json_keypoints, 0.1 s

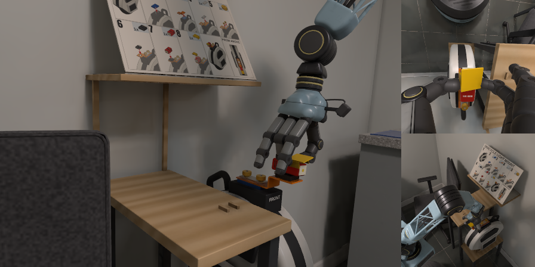R 556 -146 886, 4 14 -99, 25 96 15, 34, tips 0 -26 151, 30 95 176, 0 32 161, -30 95 176. Base. Camera 307 559 1059, 60 -79 -15, -79 -61 3
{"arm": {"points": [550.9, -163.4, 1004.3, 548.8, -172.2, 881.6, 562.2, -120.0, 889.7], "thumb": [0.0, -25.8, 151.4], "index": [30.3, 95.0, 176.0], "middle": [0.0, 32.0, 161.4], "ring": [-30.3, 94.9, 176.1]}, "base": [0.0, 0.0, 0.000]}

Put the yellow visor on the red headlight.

{"arm": {"points": [552.9, -163.0, 996.4, 552.6, -163.4, 874.7, 562.2, -125.4, 881.1], "thumb": [0.0, -23.8, 152.0], "index": [30.3, 94.7, 176.1], "middle": [0.0, 25.0, 158.9], "ring": [-30.3, 94.7, 176.2]}, "base": [0.1, 0.0, 0.000]}
